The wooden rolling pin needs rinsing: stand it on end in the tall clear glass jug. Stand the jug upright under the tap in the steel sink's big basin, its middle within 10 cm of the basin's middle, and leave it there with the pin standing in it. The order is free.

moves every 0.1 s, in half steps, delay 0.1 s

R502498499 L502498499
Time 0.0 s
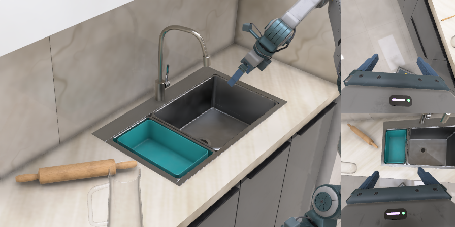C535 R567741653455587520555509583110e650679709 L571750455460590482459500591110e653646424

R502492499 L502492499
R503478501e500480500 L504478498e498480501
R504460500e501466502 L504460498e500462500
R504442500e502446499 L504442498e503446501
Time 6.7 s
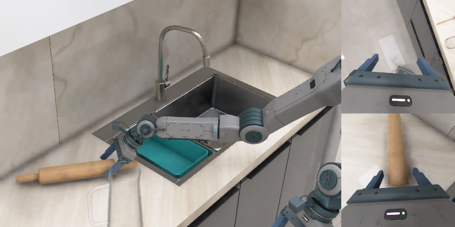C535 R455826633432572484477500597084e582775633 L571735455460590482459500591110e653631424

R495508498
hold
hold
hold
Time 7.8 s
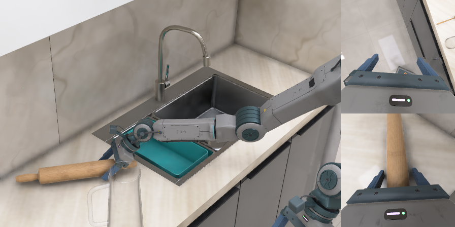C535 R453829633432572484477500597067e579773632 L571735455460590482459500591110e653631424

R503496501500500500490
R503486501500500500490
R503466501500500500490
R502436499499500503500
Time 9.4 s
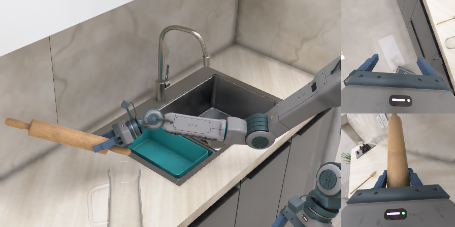C535 R448791621409528470480533592055e588781633 L571735455460590482459500591110e653631424

R498434464460516534500
R498432464460518534500
R500428463459518532500
R502428462460520529500
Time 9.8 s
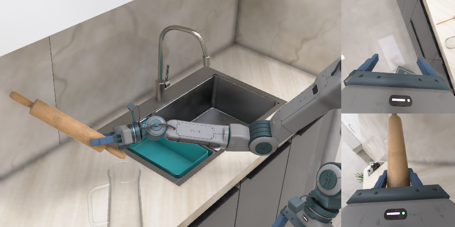C535 R446782615403505475481549585055e590784628 L571735455460590482459500591110e653631424

R503428464459522526500
R506434467463522520500
R506442474471516514500
R509450479479512511500
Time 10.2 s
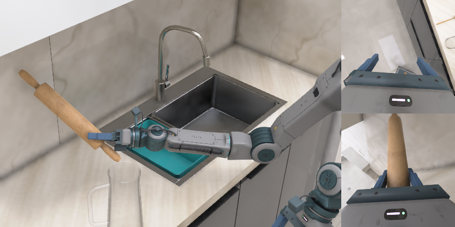C535 R445773610401489488484565574055e591785620 L571735455460590482459500591110e653631424

R509456485484510509500
R510460487486510508500
R512460487486510508500
R512448482480514508500
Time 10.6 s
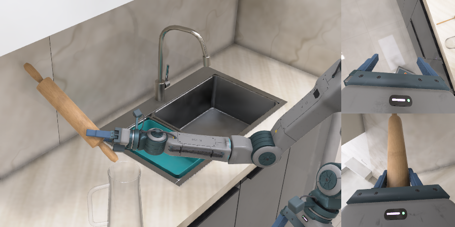C535 R445768607401485496486572568055e590785615 L571735455460590482459500591110e653631424

R513434473471518508500
R514422466463522504500
R515416463457524500500
R515416463455522497500
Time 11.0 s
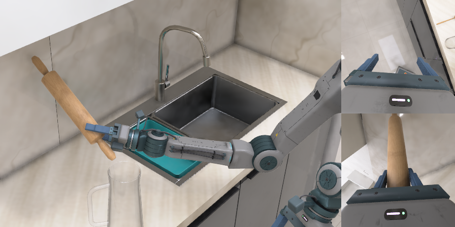C535 R446760603402483509491582556055e590784607 L571735455460590482459500591110e653631424

R516416465456520492500
R514418466457518490500
R516420465457516485500
R515422463458514483500
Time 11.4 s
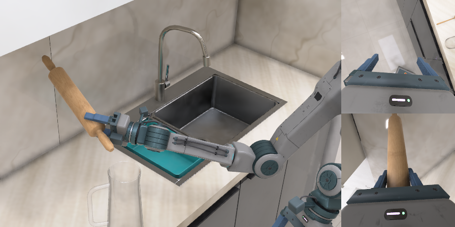C535 R447748597403493524502594533055e587780596 L571735455460590482459500591110e653631424

R517420463457510481500
R517422463459508478500
R519422462458504476500
R521422461460502475500
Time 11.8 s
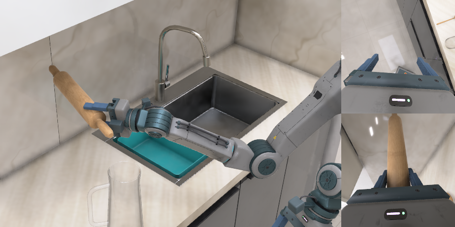C535 R449737591405513530516598507055e582773587 L571735455460590482459500591110e653631424

R521420461462500475500
R523420460461500473500
R523418462461498473500
R525420462461498473500
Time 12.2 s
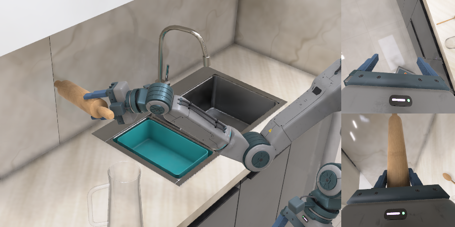C535 R452726584410535525532593483055e575762583 L571735455460590482459500591110e653630424

R527420461461496473500
R530420462463496472500
R530418462462494470500
R531418464462494470500
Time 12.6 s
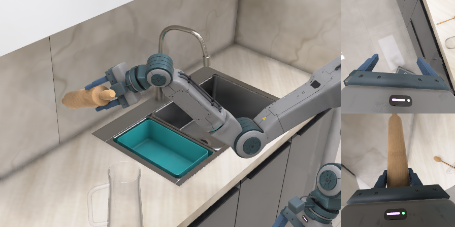C535 R456714578417555513547580463055e567749582 L571735455460590482459500591110e653630424

R532416463462494470500
R532418463462492470500
R533418465462492470500
R532420467462492470500
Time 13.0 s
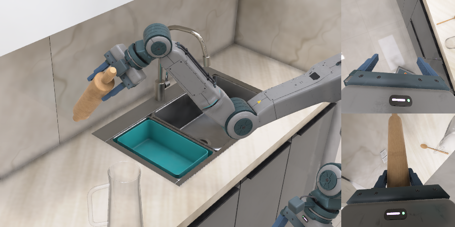C535 R460703571428570495562560449055e560734585 L571735455460590482459500591110e653630424

R531422470464492469500
R530426473464492469500
R526428474461492468500
R524434479462492470500
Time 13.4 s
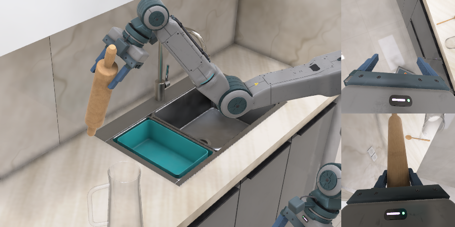C535 R464691565443579476573536442055e555718590 L571735455460590482459500591110e653631424

R519440483464494471500
R517448489468494474500
R514456492469494478500
R510464494473494481500
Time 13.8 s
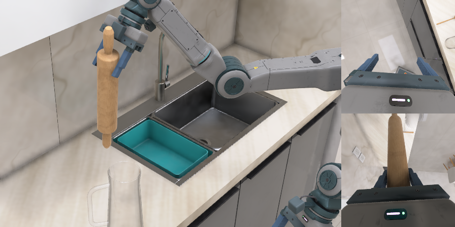C535 R467683562457580458579511440055e553705596 L571735455460590482459500591110e653631424

R509472496478496483500
R508480499485498489500
hold
hold
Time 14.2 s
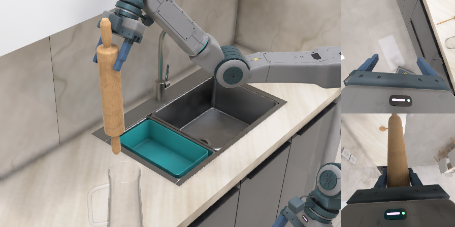C535 R468679561465578448581497441055e552699599 L571735455460590482459500591110e653631424

R506494504497500499500
hold
R504494505499500498500
hold
